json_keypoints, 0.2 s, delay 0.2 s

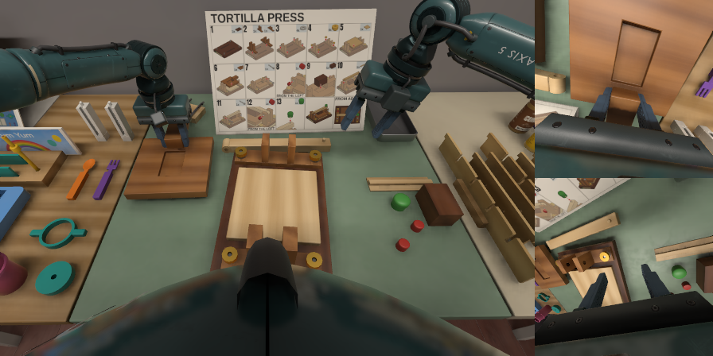R 522 -192 155, 3 25 -97, -7 -97 -25, 60. L 594 232 49, 0 0 -100, -4 100 0, 42. Base. Head 0 51. Camera 105 0 504, 63 0 -78, 0 -100 0
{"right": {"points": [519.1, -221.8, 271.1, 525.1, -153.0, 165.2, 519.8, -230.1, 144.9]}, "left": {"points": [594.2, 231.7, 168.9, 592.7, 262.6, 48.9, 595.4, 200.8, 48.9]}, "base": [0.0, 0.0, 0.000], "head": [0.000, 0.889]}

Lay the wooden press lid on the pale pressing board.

{"right": {"points": [519.1, -221.8, 271.1, 525.1, -153.0, 165.1, 519.8, -230.0, 144.9]}, "left": {"points": [589.4, 220.5, 220.0, 588.6, 246.7, 100.0, 590.1, 194.8, 99.9]}, "base": [0.0, -0.1, 0.000]}
